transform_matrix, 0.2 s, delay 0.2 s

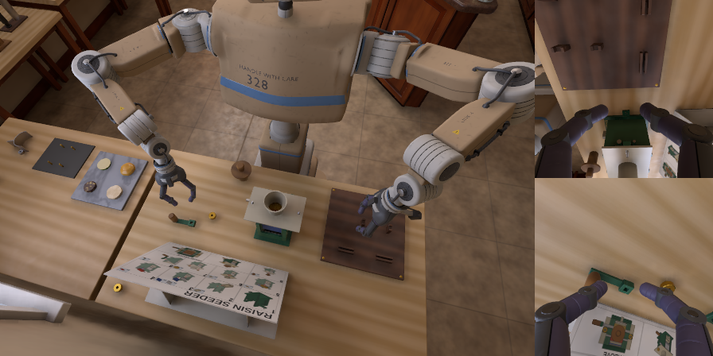R 423 -262 61, 30 17 -94, -50 87 0, 36, tips 0 -27 146, 0 26 147. L 394 309 176, 0 -23 -97, 100 1 -1, 35, tips 0 26 146, 0 -26 147. Base. Camera 706 153 913, -45 -16 -88, -26 97 -4
right matrix: -0.816 -0.497 0.296 0.423 -0.468 0.868 0.166 -0.262 -0.339 -0.003 -0.941 0.061; gripper: 0.036; thumb: 0.000 -0.027 0.146; index: 0.000 0.026 0.147
left matrix: -0.012 1.000 -0.004 0.394 0.973 0.011 -0.229 0.309 -0.229 -0.006 -0.973 0.176; gripper: 0.035; thumb: 0.000 0.026 0.146; index: 0.000 -0.026 0.147
base: 0.000 0.000 0.000

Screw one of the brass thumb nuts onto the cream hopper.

right matrix: -0.816 -0.497 0.296 0.424 -0.467 0.868 0.170 -0.266 -0.341 0.000 -0.940 0.060
left matrix: -0.012 1.000 -0.004 0.395 0.974 0.011 -0.225 0.305 -0.225 -0.006 -0.974 0.177; gripper: 0.036; thumb: 0.000 0.027 0.146
base: 0.000 0.029 0.004
